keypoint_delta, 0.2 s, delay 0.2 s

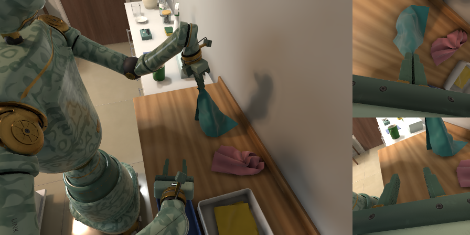R -8 602 308, 4 32 95, 100 1 -4, 45. L 92 519 602, 30 95 -4, 49 -20 -85, 2. Base. Camera 767, -1 77 64, 100 1 0

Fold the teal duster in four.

R500500500 L479448509482505489481504478 B500500500
